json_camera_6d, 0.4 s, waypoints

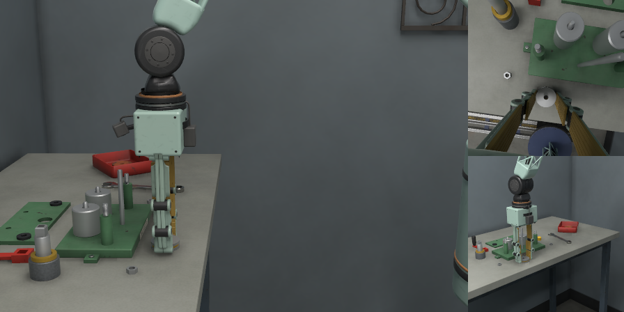R -128 145 1103, 0 97 25, 1 -25 97, 52. Base. Camera 440, 0 -97 -25
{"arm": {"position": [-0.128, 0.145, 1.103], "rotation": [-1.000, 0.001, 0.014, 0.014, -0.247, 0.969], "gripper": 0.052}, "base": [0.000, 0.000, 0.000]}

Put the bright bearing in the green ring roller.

{"arm": {"position": [-0.182, -0.003, 1.108], "rotation": [-1.000, -0.001, 0.014, 0.013, -0.247, 0.969], "gripper": 0.041}, "base": [0.000, 0.000, 0.000]}
